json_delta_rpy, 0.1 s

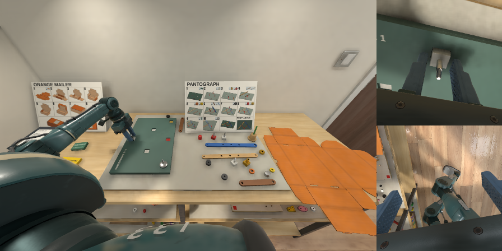R 247 -431 215, 0 0 -100, -84 -55 0, 110. L 445 522 48, 9 -20 -98, 92 39 1, 32. Base. Camera 108 34 530, 72 31 -63, 40 -92 0

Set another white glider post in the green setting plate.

{"left": {"position": {"x": 0.8, "y": -9.1, "z": 13.2}, "rotation": {"roll": 0.2, "pitch": 0.1, "yaw": -1.3}}}
